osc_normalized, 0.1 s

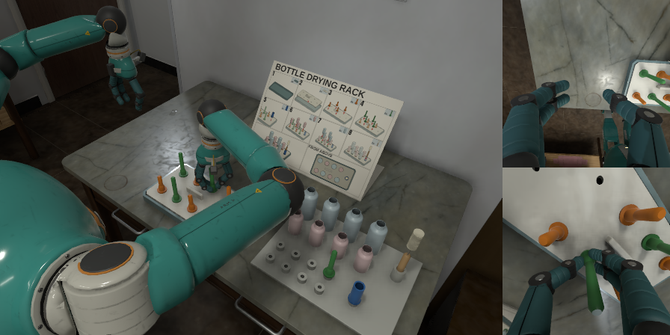R 517 -4 812, -3 3 -100, -71 70 4, 6, tips 0 -11 144, 12 11 146, -12 14 146. L 521 314 963, 0 1 -100, 0 -100 -1, 49, tips 0 33 145, 12 -33 146, -12 -33 147. Base. Camera -6 -512 1508, 61 44 -66, 60 -80 1

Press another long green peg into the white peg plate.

[0.001, -0.001, -0.028, 0.000, 0.000, 0.000, 1.00, 0.000, 0.000, 0.000, 0.000, 0.000, 0.000, 0.000, 0.000, 0.000, 0.000, 0.000, 0.000, 0.000, 0.000, 0.000, 0.22, 0.000, 0.000, 0.000, 0.000, 0.000, 0.000, 0.000, 0.000, 0.000, 0.000, 0.000, 0.000]
